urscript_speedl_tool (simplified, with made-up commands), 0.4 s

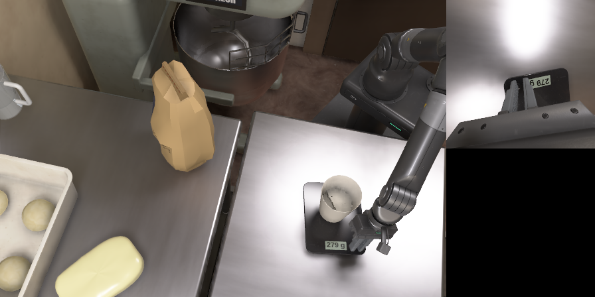R 360 1291 369, -26 93 -27, -96 -28 -6, 13. Camera 1297, -1 89 47, 100 1 0

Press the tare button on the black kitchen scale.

speedl(in_tool([-0.009, -0.005, 0.020, 0.00, 0.00, 0.00]), a=5)
rq_move(254)
